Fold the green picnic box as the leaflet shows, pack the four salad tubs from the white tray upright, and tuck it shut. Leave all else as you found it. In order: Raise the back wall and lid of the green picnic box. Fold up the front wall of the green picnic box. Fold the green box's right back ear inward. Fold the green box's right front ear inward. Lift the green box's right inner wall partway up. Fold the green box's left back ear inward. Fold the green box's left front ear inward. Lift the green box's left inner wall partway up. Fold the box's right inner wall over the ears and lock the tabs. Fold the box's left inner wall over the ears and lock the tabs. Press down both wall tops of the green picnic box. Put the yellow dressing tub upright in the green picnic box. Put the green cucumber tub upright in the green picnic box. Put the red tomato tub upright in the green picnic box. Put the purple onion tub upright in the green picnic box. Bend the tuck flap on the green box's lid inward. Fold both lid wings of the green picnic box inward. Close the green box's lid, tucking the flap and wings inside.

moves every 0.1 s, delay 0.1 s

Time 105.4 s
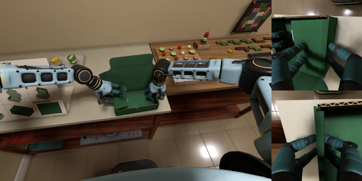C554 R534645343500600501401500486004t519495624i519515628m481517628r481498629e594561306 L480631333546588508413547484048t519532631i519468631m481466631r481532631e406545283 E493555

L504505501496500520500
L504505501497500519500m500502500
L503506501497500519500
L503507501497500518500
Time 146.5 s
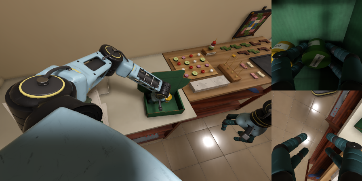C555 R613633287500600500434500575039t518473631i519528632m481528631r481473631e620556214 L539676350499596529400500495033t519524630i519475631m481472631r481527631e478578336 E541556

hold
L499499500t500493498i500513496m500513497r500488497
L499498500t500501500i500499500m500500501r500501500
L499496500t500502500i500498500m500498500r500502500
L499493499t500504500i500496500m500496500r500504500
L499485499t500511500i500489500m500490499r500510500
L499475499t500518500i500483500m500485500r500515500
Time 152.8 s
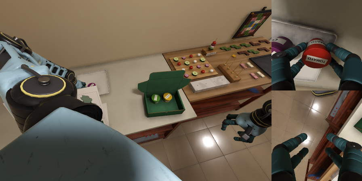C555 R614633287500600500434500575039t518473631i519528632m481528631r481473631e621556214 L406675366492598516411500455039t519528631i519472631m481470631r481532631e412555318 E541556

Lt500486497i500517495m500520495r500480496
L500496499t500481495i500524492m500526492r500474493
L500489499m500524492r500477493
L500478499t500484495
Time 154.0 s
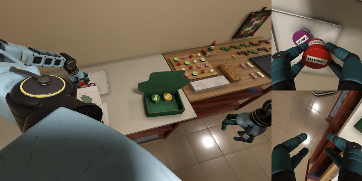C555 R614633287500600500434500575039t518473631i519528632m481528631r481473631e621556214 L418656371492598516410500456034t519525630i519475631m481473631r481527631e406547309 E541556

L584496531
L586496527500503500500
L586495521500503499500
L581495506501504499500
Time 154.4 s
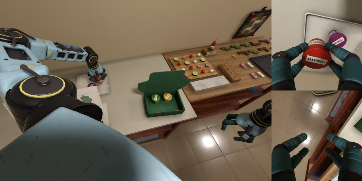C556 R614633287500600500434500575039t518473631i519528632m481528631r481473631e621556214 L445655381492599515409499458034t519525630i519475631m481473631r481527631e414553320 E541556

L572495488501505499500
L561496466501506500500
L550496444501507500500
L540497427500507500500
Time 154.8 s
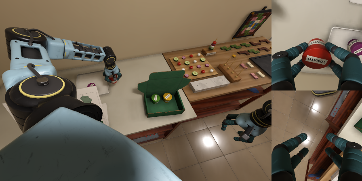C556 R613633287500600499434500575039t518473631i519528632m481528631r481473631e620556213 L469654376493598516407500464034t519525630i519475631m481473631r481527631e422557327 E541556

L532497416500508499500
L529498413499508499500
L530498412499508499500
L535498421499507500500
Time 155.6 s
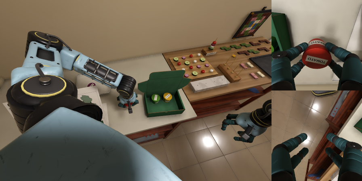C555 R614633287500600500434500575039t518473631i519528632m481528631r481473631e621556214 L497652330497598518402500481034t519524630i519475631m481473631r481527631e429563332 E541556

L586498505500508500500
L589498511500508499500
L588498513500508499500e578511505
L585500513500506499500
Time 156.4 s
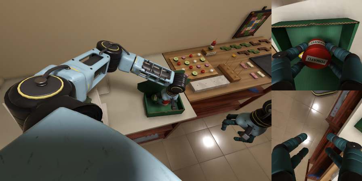C555 R613633287500600500434500575039t518473631i519528632m481528631r481473631e620556214 L552654336498599517400499494034t519524630i519475631m481473631r481527631e478574337 E541556

L528531503i501523492m501524492r501479493
L513540501i501523492m501524492r501479493
L504545500i501523492m501525492r501479493
L499542499i501523492m501525492r501479493
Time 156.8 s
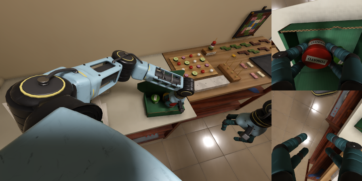C555 R613633287500600500434500575039t518473631i519528632m481528631r481473631e620556214 L562665337498599517400499494034t519524630i519475631m481473631r481527631e491579330 E541556

L498532499i501523492m501525492r501479493
L497520500i501523492m501524492r501479493
L497510500i501523492m501524492r501479493
Li501523492m501524492r502479493
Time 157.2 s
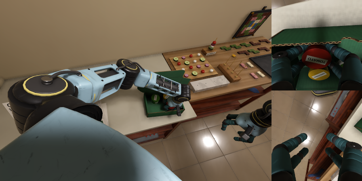C555 R613633287500600500434500575039t518473631i519528632m481528631r481473631e620556214 L562675337499598517400500494034t519524630i519475631m481473631r481527631e495585325 E541556

Li502523492m502524492r502479493
L498500500i502523492m502524492r502479493
Li502523492m502524492r502479493
Lt499489497i501517495m501519495r501484496
Lt500496499i500506499m500506499r500494499
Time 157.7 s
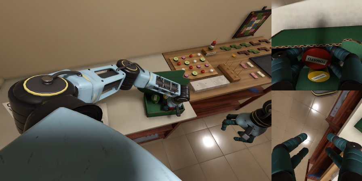C555 R613633287500600500434500575039t518473631i519528632m481528631r481473631e620556214 L562676337499598518400500495034t519525630i519475631m481473631r481527631e494585325 E541556

L499498500t500501500i500499500m500499500r500501500
L499496500t500503500i500497500m500497500r500503500e502496501
L499494500t500505500i500495500m500495500r500505500e502494503
L498486499t500518500i500482500m500483500r500517500
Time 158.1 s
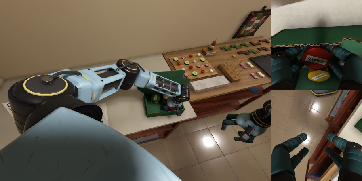C555 R613633287500600500434500575039t518473631i519528632m481528631r481473631e620556214 L562675337499598518400500494039t519527631i519472631m481470631r481530631e494585325 E541556

L498476499t499517500r500517500
L494466499t499511500i500488500m500490500r500510500
L489460499i500496500m500497500
L475463498
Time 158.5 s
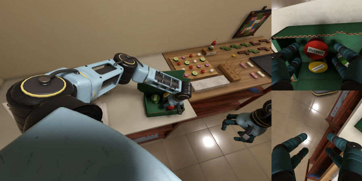C555 R613633287500600500434500575039t518473631i519528632m481528631r481473631e620556214 L561667337499598518400500495071t519544631i519456631m481456631r481544631e492581329 E541556

L459469497r500499500
L440478494499499501500
L425483491499498501500
L415489487500496501500e429485513
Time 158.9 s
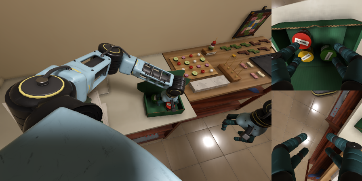C555 R613633287499600500434500575039t518473631i519528632m481528631r481473631e620556214 L547657335500598518400501494071t518544631i519456631m481456631r481544631e479576336 E541556

L410493484500494501500e426484506
L409496482499493501500e425483498
L410497483499493501500
L414498489499493501500
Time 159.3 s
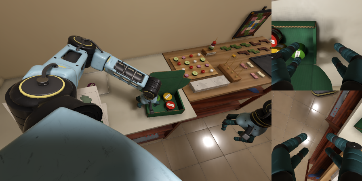C555 R613633287500600500434500575039t518473631i519528632m481528631r481473631e620556214 L518654330499598518401501488071t518544631i519456631m481456631r481544631e454571339 E541556

L419498499499493501500
L429499517499492501500
L439500535500493502500
L452500555500493501500
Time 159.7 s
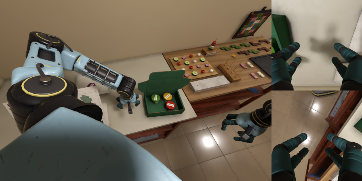C555 R614633287500600500434500575039t518473631i519528632m481528631r481473631e621556214 L492654332498599517402501480071t518544631i519456631m481456631r481544631e430563332 E541556

L462501571500493501500
L469500581500493501500
L471500585501493501500
L471500583501493500500
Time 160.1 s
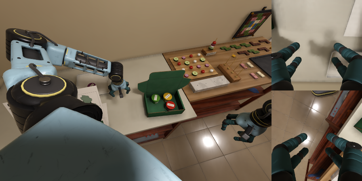C555 R614633287500600500434500575039t518473631i519528632m481528631r481473631e620556214 L479655356495599516404500472071t518544631i519456631m481456631r481544631e421558327 E541556

L469501577501493500500
L463501561501494500500
L456502543501495500500
L444505519501495500500
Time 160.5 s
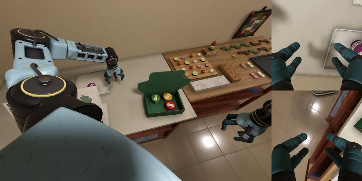C556 R614633287500600500434500575039t518473631i519528632m481528631r481473631e620556213 L468655380494599515406500465071t518544631i519456631m481456631r481544631e424558328 E541556

L434506500502495500500
L427508484501495501500
L426509476501496501500
L433512476
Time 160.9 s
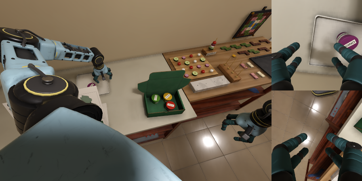C556 R614633287500600500434500575039t518473631i519528632m481528631r481473631e621556213 L446658381493599516408500460071t518544631i519456631m481456631r481544631e418555324 E541556

L444515481500498500500
L459515488500499500500
L473512493
L486506496
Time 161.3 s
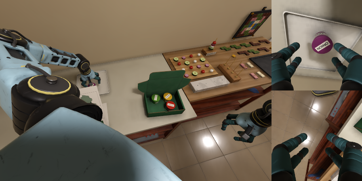C555 R614633287500600500434500575039t518473631i519528632m481528631r481473631e621556214 L428663375493599516409500458071t518544631i519456631m481456631r481544631e413552319 E541556

hold
hold
hold
L501499499
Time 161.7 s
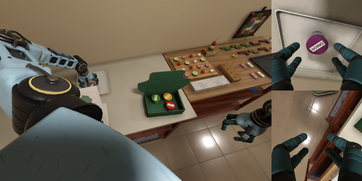C555 R614633287500600500434500575039t518473631i519528632m481528631r481473631e621556214 L425664375493598516409500458071t518544631i519456631m481456631r481544631e412552318 E541556

hold
hold
L500505498t500494500i500504500m500504500r500495500
L500512497
L500522497i500504500m500505500r500495500
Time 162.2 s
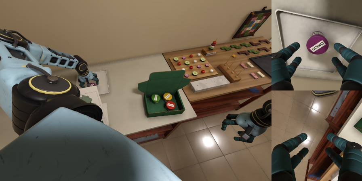C555 R614633287500600500434500575039t518473631i519528632m481528631r481473631e621556214 L426665375493599516409500458069t518542631i519457631m481457631r481543631e413552319 E541556

L500527498t500495500i500504500m500504500r500495500
L500525498t500495500i500504500m500505500r500495500
L500517498t500495500i500504500m500505500r500495500
L500509498t500495500i500505500m500505500r500495500
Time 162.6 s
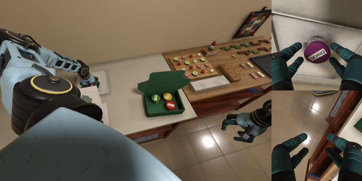C555 R614633287500600500434500575039t518473631i519528632m481528631r481473631e621556214 L426673374493599515409500458058t518535631i519462631m481462631r481537631e416557322 E541556

L500503498t500495500i500505500m500505500r500495500
Lt500495500i500505500m500505500r500495500
Lt500495500i500505500m500505500r500495500
Lt500495500i500505500m500505500r500495500
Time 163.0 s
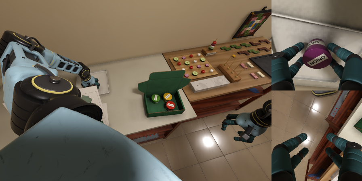C555 R614633287500600500434500575039t518473631i519528632m481528631r481473631e621556214 L426675374493599516409500458047t518529631i519467631m481467631r481531631e417558323 E541556

Lt500495500i500506500m500505500r500495500
Lt500501500i500506500m500501500r500499500
Li500506500
Lt500496499i500506498m500507498r500493498
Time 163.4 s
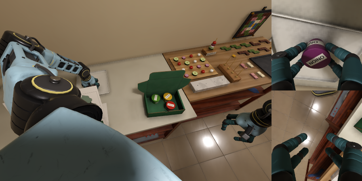C555 R614633287500600500434500575039t518473631i519528632m481528631r481473631e621556214 L426675374493599516409500458038t518526631i519472632m481469632r481529631e417558323 E541556

Lt500488497i500515495m500517495r500483495
L500496499t500486497i500518494m500519495r500480494
L500490499t500488497r500481495
L500478499
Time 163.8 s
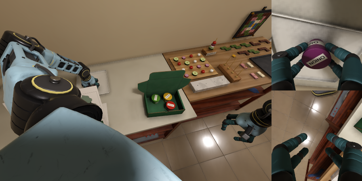C556 R614633287500600500434500575039t518473631i519528632m481528631r481473631e621556214 L425675374493599516409500458034t519525631i519474631m481472631r481527631e417558323 E541556

L501464498
L502456499i500519494m500519495r500481495
L506455500t500487496i500521493m500522494r500478494
L517463505500501500500t500485496i500523492m500524493r500476493
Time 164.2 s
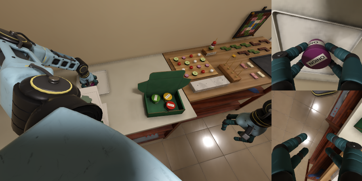C556 R614633287500600499434500575039t518473631i519528632m481528631r481473631e621556213 L426666374493598516409500458034t519524631i519474631m481472631r481527631e413552319 E541556

L531474510t500485495i500524491m500525492r500475491
L548485516500502500500
L563491522500503500500
L574494520500504500500
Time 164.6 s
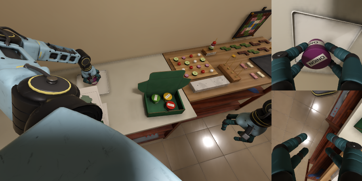C555 R614633287500600500434500575039t518473631i519528632m481528631r481473631e621556214 L434656378493598516409500459032t519523630i519475631m481472631r481527631e412550318 E541556

L578494513500504500500
L574494498500504500500
L565494480501505499500
L554495458501506499500
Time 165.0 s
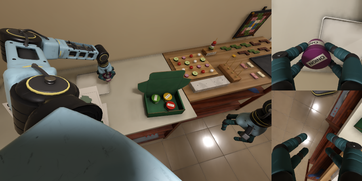C556 R614633287500600499434500575039t518473631i519528632m481528631r481473631e620556213 L459654383493599516407499463032t519523630i519475631m481472631r481526631e420557326 E541556

L543496437501506499500
L534497423500506500500
L529498415500507500500
L528498413499507500500
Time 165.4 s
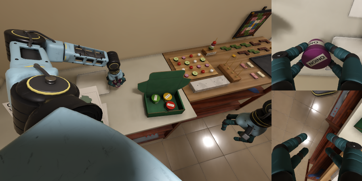C556 R613633287500600500434500575039t518473631i519528632m481528631r481473631e620556213 L475653366495598517405500469032t519523630i519475631m481472631r481526631e421558326 E541556

L528498414499507499500
L531498424499507499500e515513509
L537498439499507500500e526518516
L547498460499508500500
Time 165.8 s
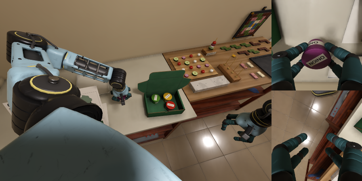C555 R614633287500600500434500575039t518473631i519528632m481528631r481473631e620556214 L486652338496598518403500477032t519523630i519475631m481472631r481526631e422560327 E541556

L559498481499509500500
L570499498499510500500
L577500508500510500500
L579501512500508500500
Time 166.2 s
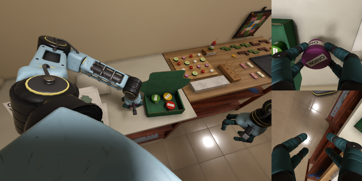C555 R614633287500600500434500575039t518473631i519528632m481528631r481473631e620556214 L504652330498598517401500487032t519523630i519475631m481472631r481526631e436568334 E541556

L576503511500505499500
L568507509500503499500
L557511507
L542520504e544514494
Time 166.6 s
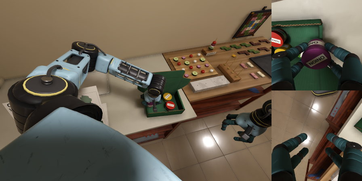C556 R613633287500600500434500575039t518473631i519528632m481528631r481473631e620556214 L529654334498599517400499494032t519523630i519475631m481472631r481526631e459576337 E541556

L526532502e532514492
L512541500
L503545499i501524492m501525492r501475491
L499540498
